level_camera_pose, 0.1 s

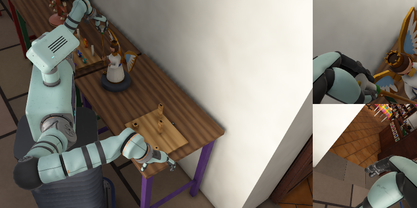R 64 943 587, 0 100 0, 99 0 15, 81, tips 13 -10 103, 18 89 104, 3 90 105. L -245 1066 1578, 0 100 7, -92 3 -40, 11, tips 12 -26 104, 20 -48 105, 5 -50 105. Base. Camera 1433, 5 73 69, 100 -6 0
R516736397500600500599500515081t500500500i500500500m500500500 L439767644500600507408503460011t500500500i500500500m500500500 B500500500

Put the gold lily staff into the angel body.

L439773644500600507408503461000t500492498i499503499m500506498
